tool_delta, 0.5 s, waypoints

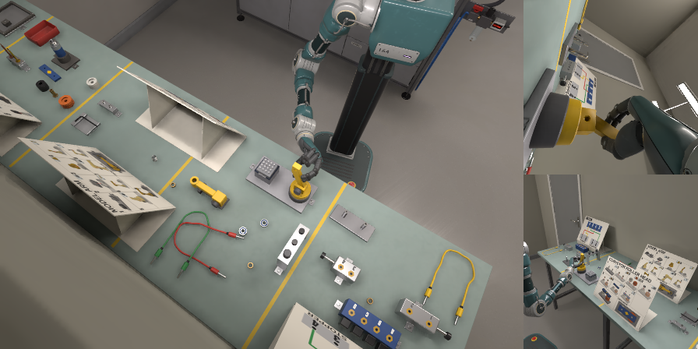R 131 948 474, -56 2 -83, 74 -43 -52, 19, tips 15 30 124, 23 63 125, 6 63 124, -10 43 56, -22 42 51. Base. Camera 1076, 0 89 45, 100 0 0

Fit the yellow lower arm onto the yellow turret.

R503499499500500500485t500505499i500497499m500498500r500500500l501499501 B500500500
